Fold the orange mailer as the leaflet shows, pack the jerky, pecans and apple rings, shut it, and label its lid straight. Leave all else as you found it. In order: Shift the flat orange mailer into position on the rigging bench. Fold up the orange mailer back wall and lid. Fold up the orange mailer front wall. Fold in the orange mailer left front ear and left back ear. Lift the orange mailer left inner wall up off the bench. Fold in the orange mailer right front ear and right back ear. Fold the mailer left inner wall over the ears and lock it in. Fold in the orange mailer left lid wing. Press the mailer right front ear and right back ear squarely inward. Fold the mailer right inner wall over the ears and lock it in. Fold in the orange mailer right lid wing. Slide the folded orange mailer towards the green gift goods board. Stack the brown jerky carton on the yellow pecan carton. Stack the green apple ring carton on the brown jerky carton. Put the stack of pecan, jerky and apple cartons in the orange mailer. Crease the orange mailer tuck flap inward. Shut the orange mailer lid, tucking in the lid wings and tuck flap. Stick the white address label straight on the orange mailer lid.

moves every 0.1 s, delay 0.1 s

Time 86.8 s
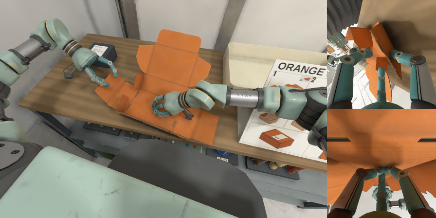C556 R495628339434569530434464434000t500501642i502510646m493505648e598571296 L445609360566570471436572527048t500533647i528484646m472484646e384569310 E519555

L528486487
L528488487e505508503
L528490487t500498500
L527491487
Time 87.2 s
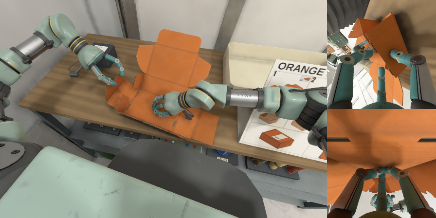C556 R495628339434569530434464434000t500501642i502510646m493505648e598572296 L455603355565570471436571528048t500533647i528484646m472484646e385570310 E519555

L527492487
L525494488
L518497492
hold
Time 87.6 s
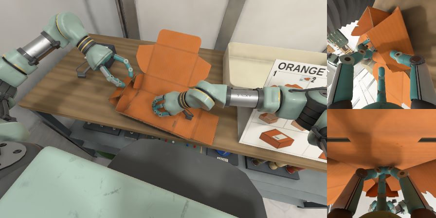C556 R495628339434569530434464434000t500501642i502510646m493505648e597572296 L465601351565570471436571528047t500531647i528484646m472484646e387572311 E519555

Lt500501500
hold
Lt500502500
hold
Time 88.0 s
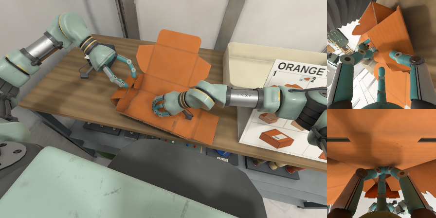C556 R495628339434569530434464434000t500501642i502510646m493505648e597572297 L467600350566570471436572527046t500530646i528484646m472484646e387573312 E519555

L495498500t500495500i494503500m506503500
L481495504t500490501i490506500m510506500
L469489507t500490501i490506500m510506500
L464484508501500502500t500489501i489506500m510506500
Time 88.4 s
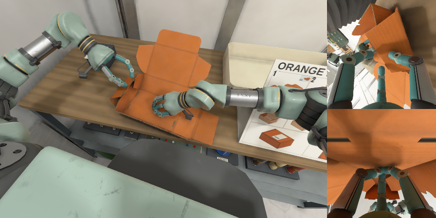C556 R495628339434569530434464434000t500501642i502510646m493505648e597572296 L464600351566570471436572527037t500525646i523487647m477487647e386572311 E519555

L469476504503500505500t500489500i490506500m510506500
L480465499505500511500t500490495i488507494m512507494
L494461493507501515500t500488493i485509490m516509490
L509470491509504517500t500489495i486508492m514508492
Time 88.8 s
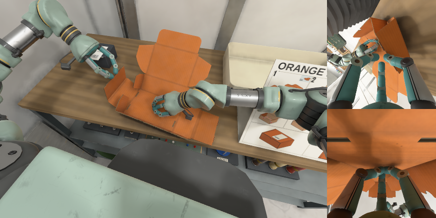C556 R495628339434569530434464434000t500501642i502510646m493505648e598571296 L452592353561574473432567530008t500512646i511494646m489494646e383565309 E519555

R499505497 L520485490509507516500t500491497
R499501496 L527496490510509515500t500503504i503497505m496497505
R500495495 L530502490510509515500t500495497i492504496m508504496
R500490494e501490502 L532504489510509515500t500503502i503498503m497498503
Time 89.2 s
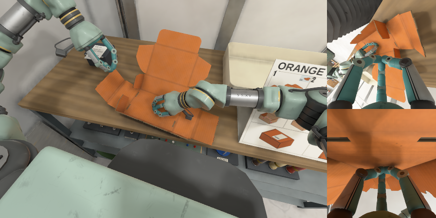C556 R495628339434569529434464434000t500500643i502509646m493505648e597571296 L457585350542588479422547542000t500508645i507497644m493496644e387560315 E519555

R501482495t500523482m538478463 L533504488510510515500i503498502m497498502
R501470497t500524482 L533504488510510515500
R504462496 L532504488510510515500
R510461494e510470499 L532505489510509514500
